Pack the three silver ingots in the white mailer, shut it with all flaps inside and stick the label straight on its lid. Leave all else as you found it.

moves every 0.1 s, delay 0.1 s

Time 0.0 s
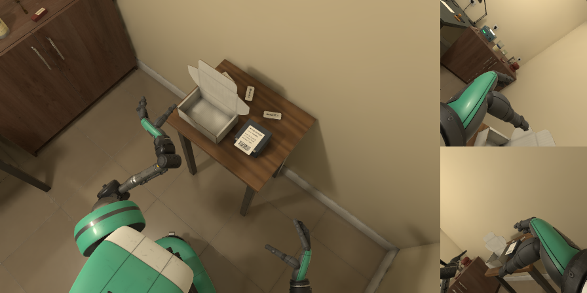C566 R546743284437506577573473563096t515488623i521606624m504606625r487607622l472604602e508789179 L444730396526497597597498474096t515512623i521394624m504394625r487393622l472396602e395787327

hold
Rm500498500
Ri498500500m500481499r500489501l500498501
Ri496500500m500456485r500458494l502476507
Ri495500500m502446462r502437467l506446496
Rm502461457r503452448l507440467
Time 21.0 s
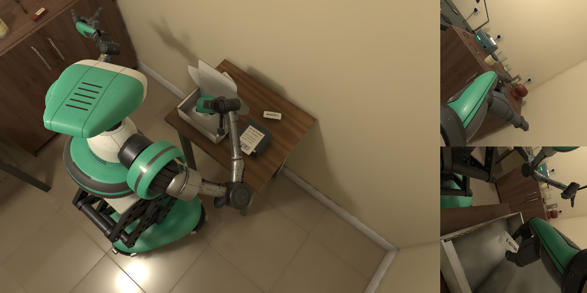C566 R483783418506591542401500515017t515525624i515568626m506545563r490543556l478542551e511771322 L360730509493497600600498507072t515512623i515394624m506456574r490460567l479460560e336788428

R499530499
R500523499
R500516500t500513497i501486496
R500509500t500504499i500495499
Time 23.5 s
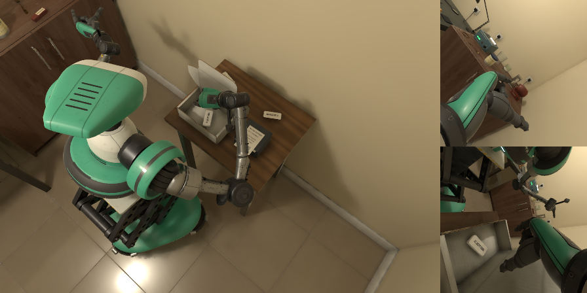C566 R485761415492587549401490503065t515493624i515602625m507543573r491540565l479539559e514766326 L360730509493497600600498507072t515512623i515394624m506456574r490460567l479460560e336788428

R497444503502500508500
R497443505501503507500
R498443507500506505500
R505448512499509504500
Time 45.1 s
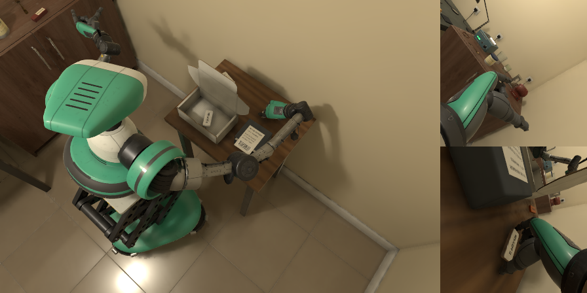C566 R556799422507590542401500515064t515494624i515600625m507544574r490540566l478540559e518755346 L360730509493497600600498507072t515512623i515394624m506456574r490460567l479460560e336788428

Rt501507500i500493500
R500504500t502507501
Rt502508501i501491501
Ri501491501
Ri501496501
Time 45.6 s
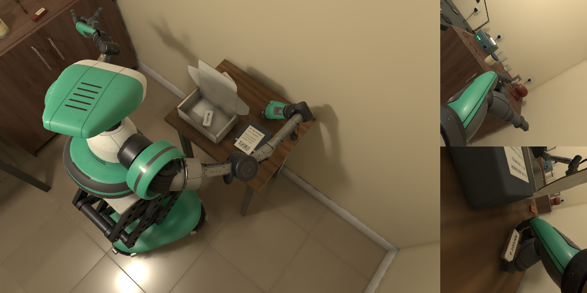C566 R556799422507590543401500515056t513499624i514596624m507544574r490540566l478540559e518755346 L359730509493497600600497507072t515512623i515394624m506456574r490460567l479460560e336787428

Rt502506500
Rt502506500
Rt502506500
Rt503507501
Rt503507501
Rt503507501
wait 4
R500498499t503501500 L519506507498506505500t500495501i500505501e511507496
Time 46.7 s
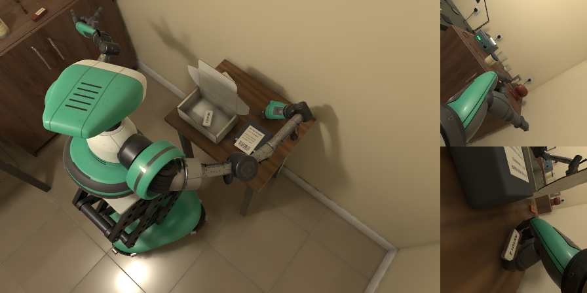C566 R556799422507590543401500515052t512504624i514597624m507544574r490540566l478540559e518755346 L359730509493497600600497507072t515512623i515394624m506456574r490460567l479460560e336788428

R500490499500500500500t503508501i501490502m500500499r500501499 L538512514495512509500t500489502i500510502
R501480499t502515500i501484501m500500497r500500497l501500498 L549516516494515512500t500488501i500512501
R501472498501501499500t500520499i501480501 L548515514494516512500t500488500i500513500
R500470493500506496500t501516499i501482500m500500497r500500497l501501497 L547515512493516512500t500490500i500511500e499495509
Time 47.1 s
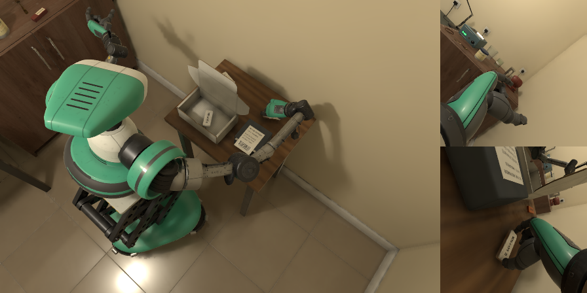C566 R556794422507590543401501516037t515513625i515586626m507544572r490540564l479540558e518755345 L375735514508503600599510492054t515500625i515407626m506456574r490460567l479460560e340789428

R497471486499511493500t501516497i501483497m500500497r500500497e505501461 L548515511493516512500t500490500i500505500e500494511
R493468474498513493500t500496501i499497500m500500503r500500503l500499503 L548515509494516512500t500495500i500505500e501495511
R488464465497512494500t499498501i499497500 L547515507494517512500t500497500e503496511
R484463460496510496500t499499501i499498501 L546514505493517512500t500498500i500503500e503495511
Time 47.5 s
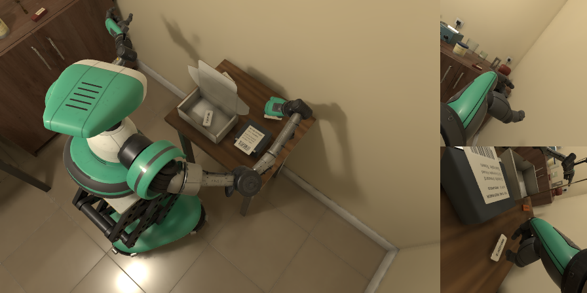C566 R555781414521590539405510529019t515523624i515571625m507544572r490540564l479539558e520754332 L395742518527515595592524470039t515490625i515416625m506456574r490460567l479460560e340787432

R481464459496509498500i500495500 L544513503493517512500t500488499i500512499m500500498r500500497l500500498e503495511
R477465462496507499500t500504500i500495500 L542512500494517511500t500501500i500501500m500501500r500500499l500501500e503494510
R472466466496505500500t500504500i500494500 L541513497494517511500t500502500i500497500m500500501e502495509
R465466474496504501500t500504500i500495500 L539512494494517511500r500500501l500500501e502494509
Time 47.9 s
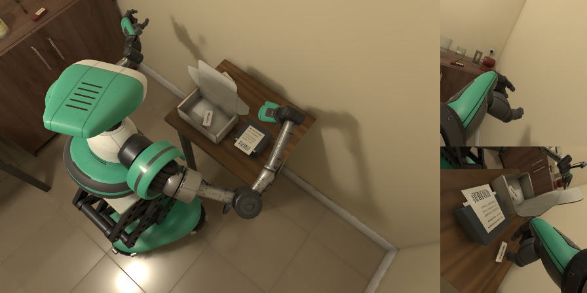C566 R547767399530590531410516539014t515526624i515566625m507544574r490540566l479539560e520749312 L413748518544529585578534448032t515486625i515422625m506457574r490460565l479461559e342786437

R458468483496503502500t500504500i501494500 L537511492494517511500e502494510
R453472494497502502500t500504500i501494500 L536510490494517511500e502494510
R450476503498502502500t500504500i501494500 L536510490494517511500e503494510
R448487510499503502500t500504500i500494500 L536510489494518511500e504493511
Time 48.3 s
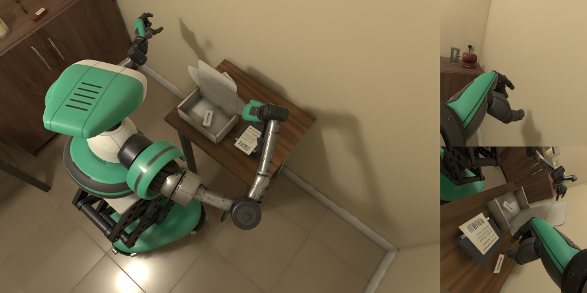C566 R529755393530592525411517542005t515531624i516558626m507544574r490540566l479539560e519742302 L428753514557543570558540429036t515488625i515418625m506456574r490460566l479461560e343784441

R447500515500503503500t500504500i500494500 L535512488494518511500e505493511
R450512520500504503500t500504500i501495499 L535512488495518510500e506493512
R453518523501504504500t500504500 L535511488495518510500e508493512
R456524527503505505500t500504500i500499500 L535512488495518510500e510493512
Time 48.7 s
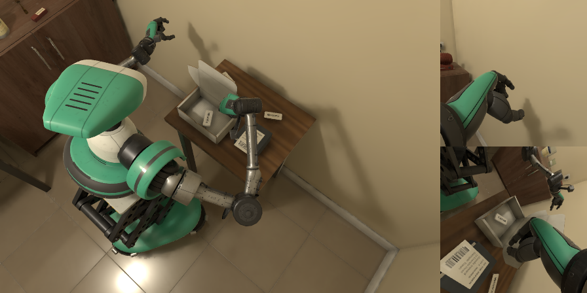C566 R509756399529593523413515547000t515536624i517551625m507544574r490540566l479539560e520744305 L443758509564556552533541415036t515488625i515418625m506456574r490460566l479461560e346781445

R459526529504505505500t500504500 L535511488495518510500e512492512
R461528530505506505500t500505500 L534512487495517510500e513492513
R462528530506506505500t500505500 L534512487495518510500
R465527529509508503500t501507498i502492498m500500499r500500499l500500499 L534513486495518510500
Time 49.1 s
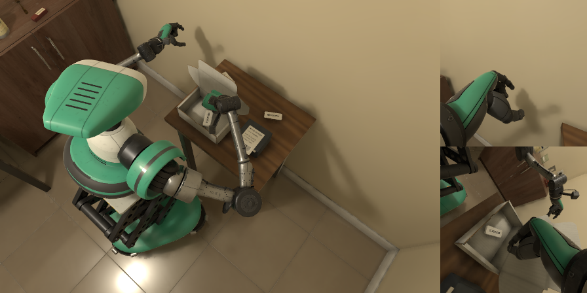C566 R492767410525594525416507554000t515540625i516552626m507544574r490540566l479539560e519752313 L457763503565568533507538408036t515488625i515418625m506456574r490460566l479461560e351778450

R470523525511509500500t501507497m500500497r500500497l501500497 L534512486495518510500
R481514515508507499500t501504498i501494498 L533512485495518510500
Rm500500497r500500497l501500497 L533512485496518510500
Rm500500497r500501498l500501498 L534513485496518510500
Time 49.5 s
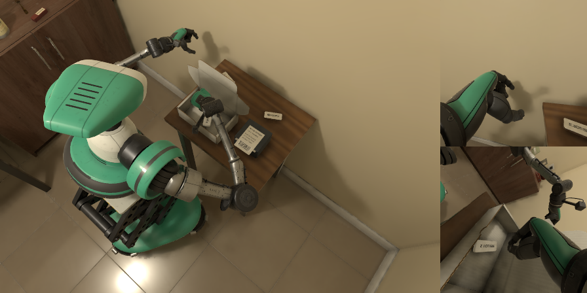C566 R482774419527591532422500563000t515540624i517551625m507544571r490540563l479539557e517760318 L471769497560579512479531407036t515488625i515418625m506456574r490460566l479461560e358776454

R501500500501500500500i500496499r500501498 L534514485496518510500
Rt500504499l500501499 L533513484495518509500
Rr500501499 L532513484495518509500
L532513483495518509500e529487506
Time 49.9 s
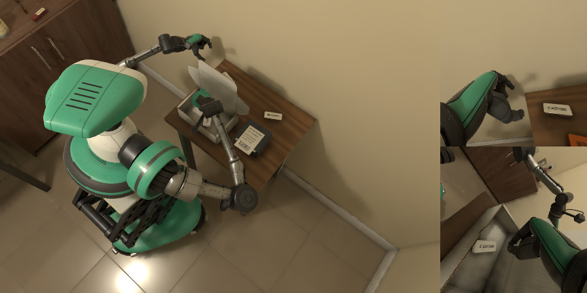C566 R482774419527591533422500563000t515539625i517550625m507544569r490541561l479540555e517760318 L484774490550587494453521414036t515488625i515418625m506456574r490460566l479461560e369773458

Ri501497499 L532514482496518509500
L532514481496518509500
Rt500503498i500499499 L531515479497518510500
Rt500503499i500501500m500500501r500500502l500499501 L530516478497517509500
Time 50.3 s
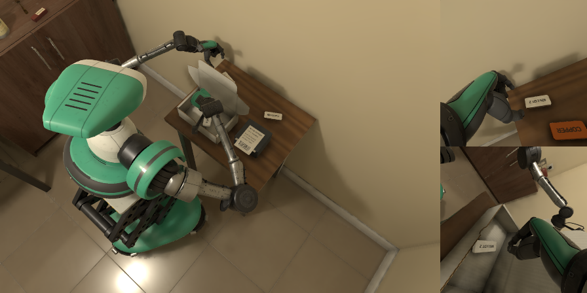C566 R482774419527591533422500563000t515539625i517550625m507544569r490541561l479540555e517760317 L496781482534591478431508428036t515488625i515418625m506456574r490460566l479461560e382768459

Ri500501500m500500502l500499502 L526520477498515508500
Rt500505499i500499500 L517525484499510504500
Rt500504499i500501500 L507526493
Ri500500499m500500501r500499501 L500519499
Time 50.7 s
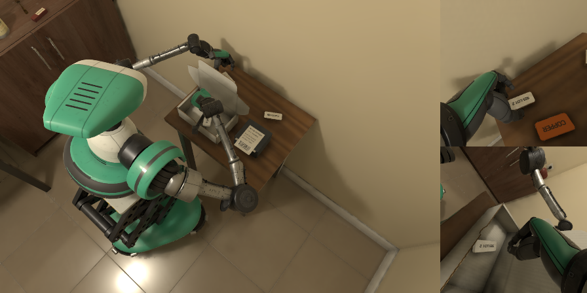C566 R482774419527591533422500563000t514539625i517550625m507544570r490541562l479539557e517760317 L505789475521593471419500442036t515488625i515418625m506456574r490460566l479461560e394765457

Rt501505498i501497499m500500499r499500500l500500499
R500500500r499500499 L500500500
Rm500500498r500501498l500501499
Rl501501499
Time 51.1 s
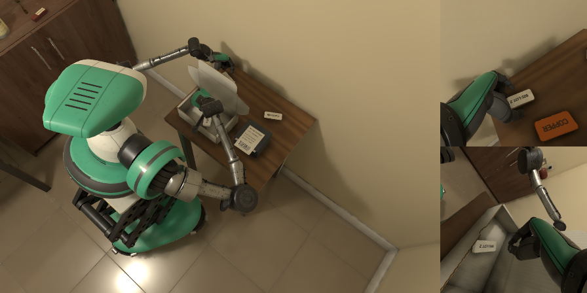C566 R482774419527591533422500563000t515540624i518552626m507544570r490541562l478539556e517760317 L505793475521593471419500442036t515488625i515418625m506456574r490460566l479461560e393767456

L501502499500500501500
L503506498
L504509498t500497500i500502500
L503510498t500492500i500507500m500500498r500500499l500500499
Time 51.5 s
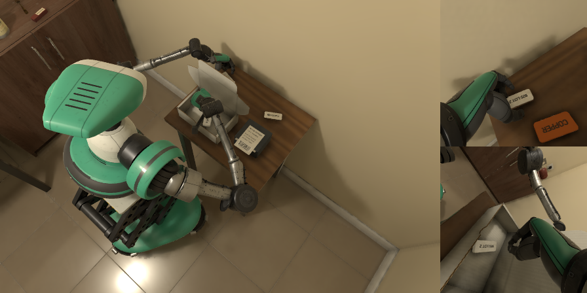C566 R482775419527591533422500563000t515540624i518551626m507544569r490542561l479540555e517760317 L506794474520594471419500442036t515488625i515418625m506456574r490460566l479461560e394767456

Rm500500499 L501509500t500494500i500505500m500501500r500500501l500501500
L500507500t500496500i500505500l500500501
L499504500t500496500i500505500m500500501
hold
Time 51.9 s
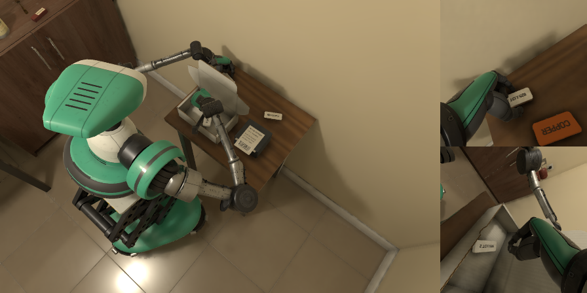C566 R482775419527591533422500563000t515540624i518551626m507544568r490542561l479540555e517760317 L506798474520594471419500442025t515481625i515425625m506457574r490460567l479461560e395768455

Lt500496500i500505500r500500499l500500499
L500500500t499495500i499505500
Lt499495500i499500500
Lt500495500i500499500
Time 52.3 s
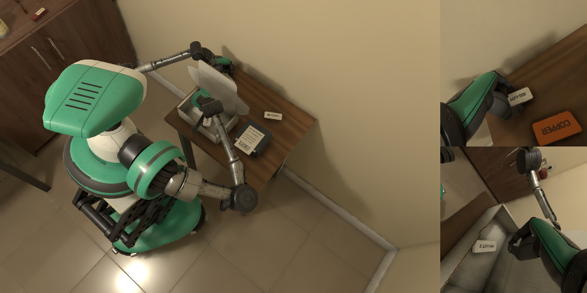C566 R482775419527591533422500563000t515540624i518551626m507544568r490542561l479540555e517760317 L506798474521594471419500442019t515476625i515429626m506457574r490460566l478461559e394768454

Rt500503499 Lt500499500i500502500
Lt500494498i501510498m500500499
Lt501488497i502516497m500500497r500500497l501500497
Lt501483495i502519495m500500497
Ri500497499 Lt501485496i502516496m500500497r500500497
R499496500499501500500 L500499500t500489497i501512497m500500497r500500497l501499498
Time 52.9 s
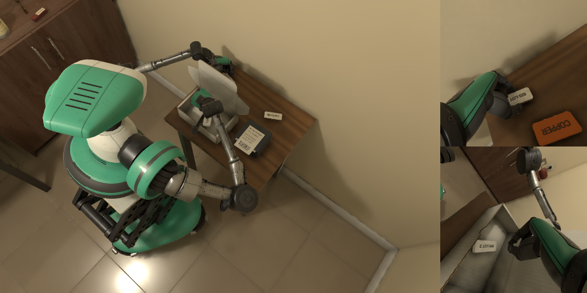C566 R482775419527591533422500563000t515540624i518551626m507544568r490542561l479540555e517760317 L506798474520594471419500442016t515474624i515430625m506456572r490460563l479461557e394768454

R496476500495504502500t500495500i499506501m500500502r500499501l500500501 L500495500t500494499i501508499m500500497l501499498
R495455500491508505500t500481501i498521502m500500504r500499503l500499502 L500489500m500500497r500500497l500500498
R500443496491509507500t500472501i498527501m500500506r500498503l500498503 L500478500t501492498i501509498m500500497r500500497l500500498
R507443490494509509500t500477500i499524499r500499503l500499503 L500467501500499500500t502489497i501511497m500500497l500500498
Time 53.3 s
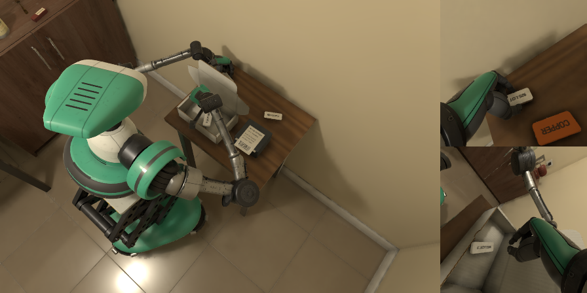C566 R481766419525593526426502567003t515533624i517559627m507544570r490541563l479540556e519758325 L506797474520594471419499442017t514475624i515430626m506456568r490460560l479460554e395768455

R518447481500508511500 L498455502500494500500t502487497i502512497m500500497r500499498l500499498
R527454476504509511500t500496499 L497447501500489499500t502486497i502513497e502483510
R537464471507510511500r500501501 L495444500502486497500t502484496i502515496m500499498l500499499
R543473470508511511500 L493445500505484495500t502483495i502517495r499499499l500499499
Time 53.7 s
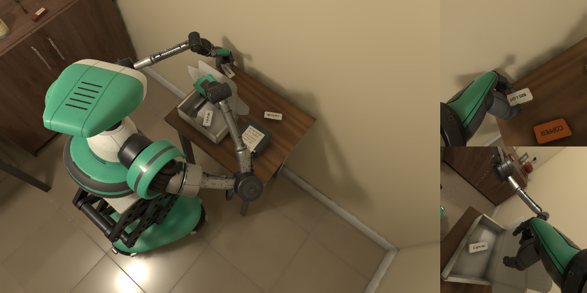C566 R487745412515597521435494576037t515511624i516583626m507544574r490540565l479539559e521751325 L506781475523593473423500436016t515475624i515431625m506456564r491459558l479459552e396763457

R549485472507512510500 L491449499506485491500m500499499
R553496475505514509500i499499500e486501454 L489454499507486488500r500499499
R555507480503516508500t500501501e485509466 L487461498508489486500r500499499
R555515484502517507500 L486467496508492484500
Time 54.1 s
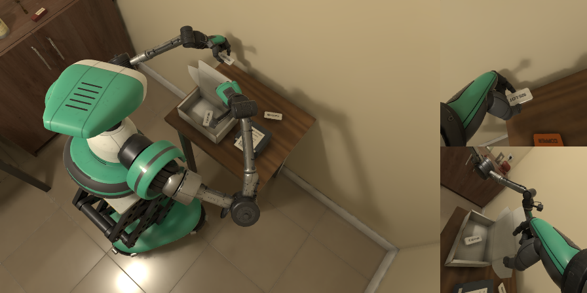C566 R505737402505596529451477584038t515511624i515583626m507544574r490540566l479539559e518749305 L503760475538591486439513422016t515474624i515431625m506455563r490458557l478458551e393760460

R554521488501517507500 L486474493507497483500
R553526491500517508500 L486479490507500482500
R548533499499515509500 L489486488506504482500
R542539507498513509500 L493491487505507483500e472515496
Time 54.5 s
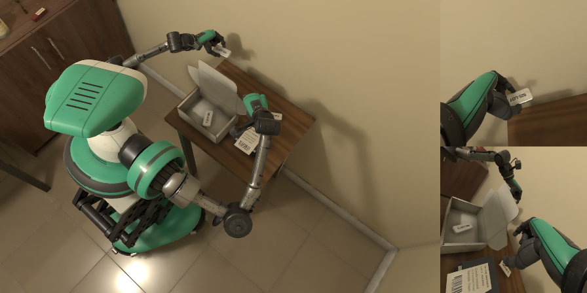C566 R527745397501595531474470592036t515512625i515582626m507544574r490540566l479539559e512756298 L498749473559581498450535420017t515475624i515431625m506455563r490458556l478458551e385765460

R535545516496511509500 L495491488503512485500
R529547524494510510500 L495486489500515488500
R527547530491510512500 L495476488496517493500
R528544533490509513500 L495466484493517499500
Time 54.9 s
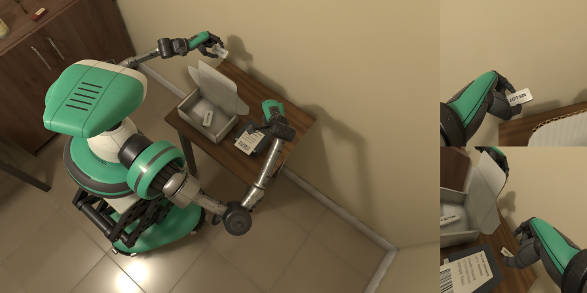C566 R541761402491596527494473596036t515512625i515582626m507544574r490540566l479539559e512759302 L496744467574567492448549430017t515475624i515431625m506455563r490458556l478458551e375769460

R529541534489509513500 L495458476491514506500
R529540533488508513500 L495457469490511511500
R526537531488508513500 L494460460491506514500e529464512
R522536527489508512500 L492466455493502515500e532463508
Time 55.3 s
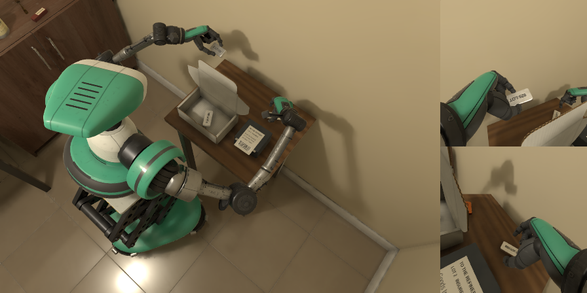C566 R552777415474596514509488599036t515512625i515582626m507544574r490540566l479539559e517761321 L494730458567568470433538436017t515475624i515431625m506455563r490458556l478458551e378760465

R513534517493505506500 L489474450495499515500e531467504
R505532507497502501500 L487483448496498514500e530472500
R501521501 L487499449497496513500e525481497
R500509500 L489515451498495511500
